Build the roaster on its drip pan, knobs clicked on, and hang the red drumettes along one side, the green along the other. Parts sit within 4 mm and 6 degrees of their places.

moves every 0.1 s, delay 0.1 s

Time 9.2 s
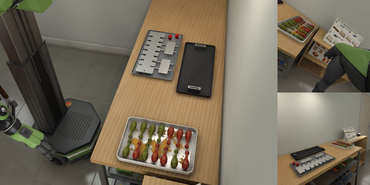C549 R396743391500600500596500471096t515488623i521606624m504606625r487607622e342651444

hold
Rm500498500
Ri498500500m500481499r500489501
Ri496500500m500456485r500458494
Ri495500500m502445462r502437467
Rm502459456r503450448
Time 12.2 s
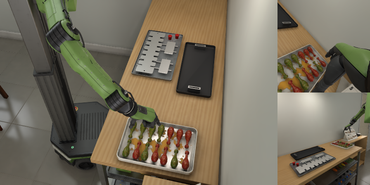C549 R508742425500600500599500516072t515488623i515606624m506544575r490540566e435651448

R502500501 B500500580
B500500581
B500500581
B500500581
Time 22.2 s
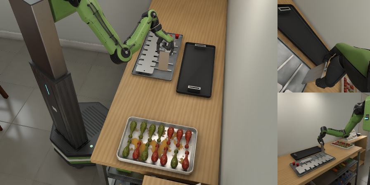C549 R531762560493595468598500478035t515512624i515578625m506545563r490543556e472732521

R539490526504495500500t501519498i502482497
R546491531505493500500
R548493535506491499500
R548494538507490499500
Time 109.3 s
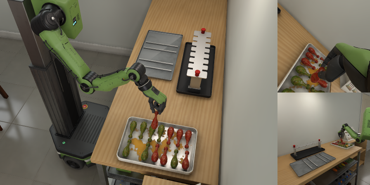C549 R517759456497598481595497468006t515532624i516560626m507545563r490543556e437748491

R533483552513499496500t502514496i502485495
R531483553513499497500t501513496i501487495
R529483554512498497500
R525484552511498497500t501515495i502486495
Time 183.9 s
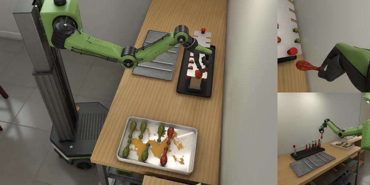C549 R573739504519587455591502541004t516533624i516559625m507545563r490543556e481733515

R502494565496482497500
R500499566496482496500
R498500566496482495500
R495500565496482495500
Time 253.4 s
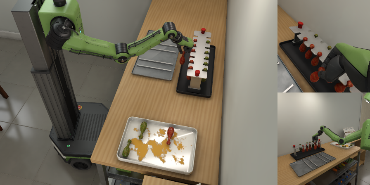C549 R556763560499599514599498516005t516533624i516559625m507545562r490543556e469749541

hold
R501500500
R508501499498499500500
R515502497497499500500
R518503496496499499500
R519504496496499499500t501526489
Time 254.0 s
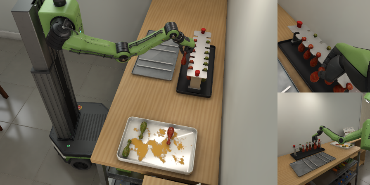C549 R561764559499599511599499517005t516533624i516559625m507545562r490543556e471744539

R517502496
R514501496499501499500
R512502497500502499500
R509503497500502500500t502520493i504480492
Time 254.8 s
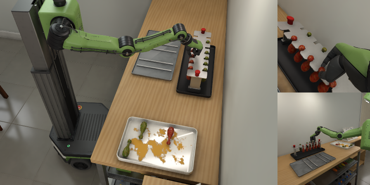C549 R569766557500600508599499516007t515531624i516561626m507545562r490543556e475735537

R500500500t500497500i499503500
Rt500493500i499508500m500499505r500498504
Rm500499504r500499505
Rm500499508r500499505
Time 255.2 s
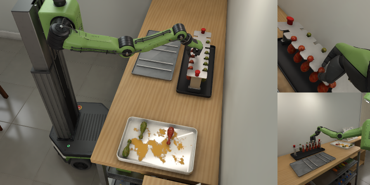C549 R569766557500600508599498516015t515526624i515567626m507544565r490542558e475735537

Rt500499500m500500505r500499505
Rm500501504r500499505
Rm500500502r500499504
Rm500500502
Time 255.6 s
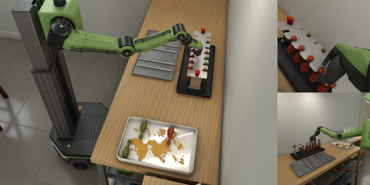C549 R569766557500600508599498516019t515523624i515570626m507544571r490541564e475735537

hold
Rm500500502
R500498500
R500489500
R500479498500501500500t500499501i500499500
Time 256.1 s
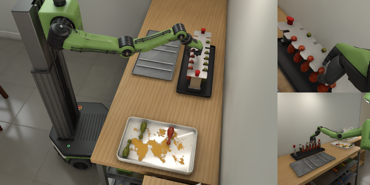C549 R569765557500600508599498516019t515523624i515570626m507544574r490540566e475735537

R501474485499502500500t500504500i501494499r500500499
R501476469498504500500t500501500i500499500r500500501
R500486452497506500500r500500501
R499497440496508501500r500500501
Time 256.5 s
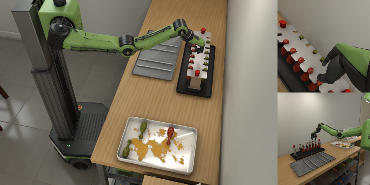C549 R570755545501600505599498510017t515525624i515568625m507544574r490540567e477732532

R496502436495508501500
R494502436495507501500r500500499
R490505436494507501500
R487508437494507501500
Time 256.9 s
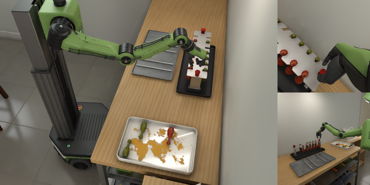C549 R567756518500600497600500499017t515524624i515569626m507544574r490540566e476736519

R485512438493506500500
R483515439493506501500
R481517440492506501500
R479517441492506501500
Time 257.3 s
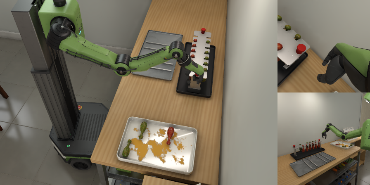C549 R560762491498599487599500489017t515524624i515569626m507544574r490540566e471744506

R476517443491506502500
R474517443491505502500
R473517444490505502500
R471517445490505502500
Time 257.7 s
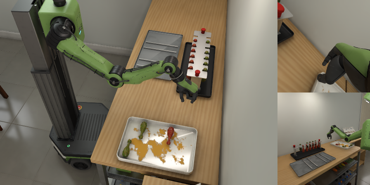C549 R551768470495597476598501482017t515524624i515569626m507544574r490540566e465750497

R469518446489504502500
R468518448489504502500
R468518452489503503500
R470516457490503503500
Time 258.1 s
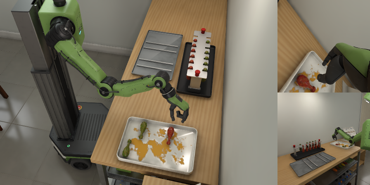C549 R538776447490592462597500476017t515524624i515569626m507544574r490540566e454757485

R476513466492502502500
R483508476494501501500
R491504488
R497501496499500501500
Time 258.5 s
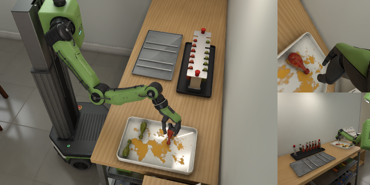C549 R529781433487587452597500474017t515524624i515569626m507544574r490540566e444761477

hold
hold
R500512501
R500524501501500499500
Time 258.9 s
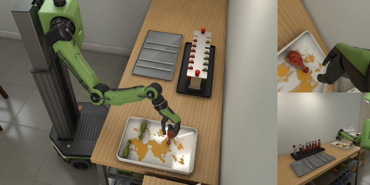C549 R529782433487587452597501474017t515524624i515569626m507544574r490540566e444761477

R500533501501500499500
R500533500501499499500
R499529501
R500520501
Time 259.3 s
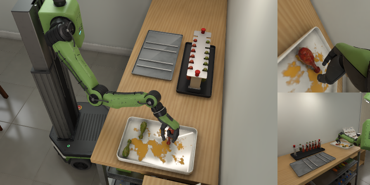C549 R529795433488588454597500475017t515524624i515569626m507544574r490540566e442764478

R500510501501500500500
hold
hold
R500500500t500504500i500495500
Ri500494500
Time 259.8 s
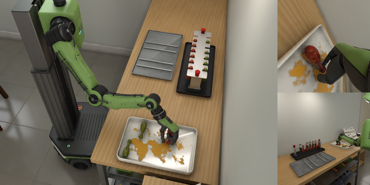C549 R528799433488588454597500475017t515524624i515569626m507544574r490540566e441765479

Rt500504500i500494500
Rt500504500i501494500
Rt500504500i501494500
R500500500t500504500i501493500
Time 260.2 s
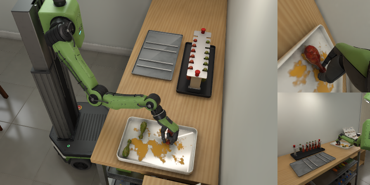C549 R529799433488588454597500475010t515529624i515563626m507544574r490540566e441765479

Rt500502499i501495498
Rt500504499i501495498m500500498r500500498
Rm500500497r500500497
Rm500500497r500500497
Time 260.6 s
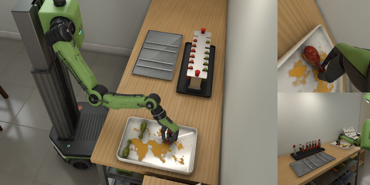C549 R529799433488588454597500475008t515529624i516560626m507544573r490540565e441765479

R500498501m500500497r500500497
R500491502499500500500
R501481503
R502475505
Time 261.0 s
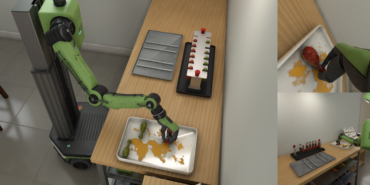C549 R529797433488588454597500475008t515529624i516560626m507544570r490540561e441765479

R503474508
R503476512501500500500
R504478515502500500500
R504481517503500499500
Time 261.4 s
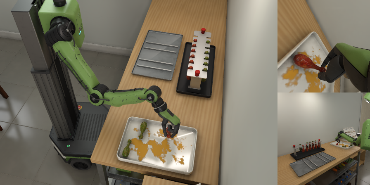C549 R530786437488588454597500475008t515529624i516560626m507544569r490540561e444763479

R504485517
R502491511
R501497504501500500500
hold
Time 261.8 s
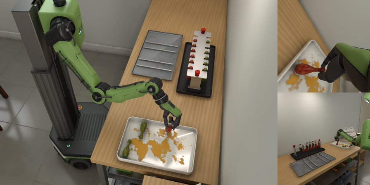C549 R531780443489590457597500475008t515529624i516560626m507544569r490540561e446763481

hold
Rt501506498i500495498m500500499r500501499
R500498500t502510497i501491497m500500497r500501498
R500488500t502513496i501488496r500501498
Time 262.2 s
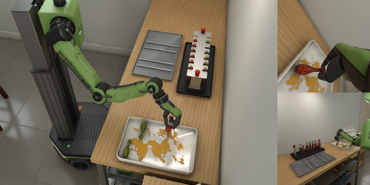C549 R531781443489590457597500475008t515530624i516560625m507544569r490541561e446763481

R502477502499499500500i502488496m500500497r500501497
R509467512499495500500m500500497
R516463525499491500500r500501498
R525466538499486499500m500501498r500501498
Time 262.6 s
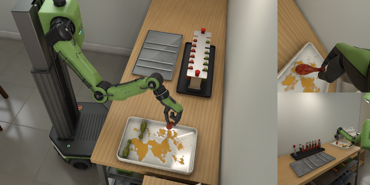C549 R533772445490589456598500478006t516531624i516560625m507544565r490542558e449760481

R531471547498482498500
R532474551497480498500
R531474553496480497500
R529474554496480496500
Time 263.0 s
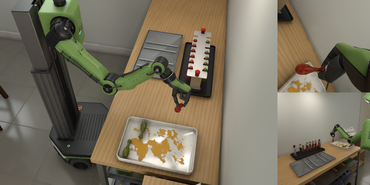C549 R547758466506588452600497506007t516531624i516560625m507545564r490543556e461754495

R527475555496481496500
R526475557496481495500
R525475558496482494500
R522475558495482494500
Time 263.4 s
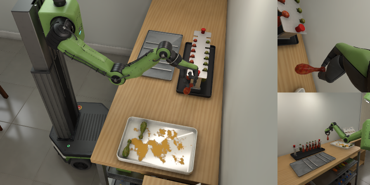C549 R557748486523584451595493531007t516531624i516560625m507545564r490543556e467751505

R520476558494482493500t501513496i502487495m500500499
R518479560494482492500t501512497i502488496
R516483561494483491500t501513496i502487496
R513492560494484491500t501512497i502488497
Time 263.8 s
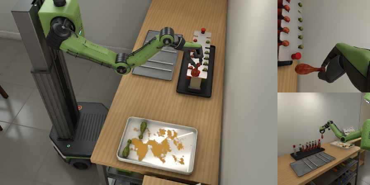C549 R567738511544577453582487556007t516531624i516559625m507545563r490543556e471747520

R510501556494485491500
R506506545495488493500i502488496
R503504532497492495500
R501502517499496497500
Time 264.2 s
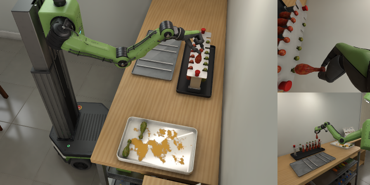C549 R573736535563566459565484574007t516531624i516560626m507545563r490543556e469749534

R500500506
hold
hold
B500500501
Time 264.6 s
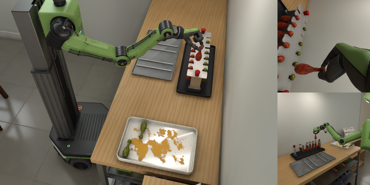C549 R573736538566564460563483576007t516531624i516560626m507545563r490543556e469750535

B500500509
B500500524
R501500502 B500500542
R501500503 B500500556
